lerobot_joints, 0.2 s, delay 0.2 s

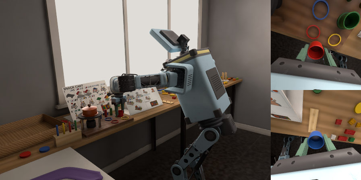R joints 123 76 -94 127 -85 93 -140, 382 -348 190, -1 0 -100, 19 -98 0, 49. L joints 119 66 -106 112 88 -78 41, 449 348 98, 0 -1 -100, -8 -100 1, 49. Torso joints 430. Base. Camera -473 1424 584, 57 -79 -22, -82 -58 -4
{"right_j1.pos": 123.4, "right_j2.pos": 75.8, "right_j3.pos": -93.7, "right_j4.pos": 126.7, "right_j5.pos": -84.7, "right_j6.pos": 93.1, "right_j7.pos": -139.9, "right_grip.pos": 45, "left_j1.pos": 118.6, "left_j2.pos": 66.1, "left_j3.pos": -105.9, "left_j4.pos": 112.0, "left_j5.pos": 87.6, "left_j6.pos": -78.3, "left_j7.pos": 41.2, "left_grip.pos": 45, "t1.pos": 430.3, "forward.pos": 0.0, "left.pos": 0.0, "turn_left.pos": 0.0}

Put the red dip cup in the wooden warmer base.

{"right_j1.pos": 123.4, "right_j2.pos": 75.9, "right_j3.pos": -93.7, "right_j4.pos": 126.7, "right_j5.pos": -84.7, "right_j6.pos": 93.1, "right_j7.pos": -139.9, "right_grip.pos": 42, "left_j1.pos": 118.6, "left_j2.pos": 66.1, "left_j3.pos": -105.9, "left_j4.pos": 112.1, "left_j5.pos": 87.6, "left_j6.pos": -78.4, "left_j7.pos": 41.3, "left_grip.pos": 42, "t1.pos": 430.3, "forward.pos": 16.8, "left.pos": 68.6, "turn_left.pos": 4.4}
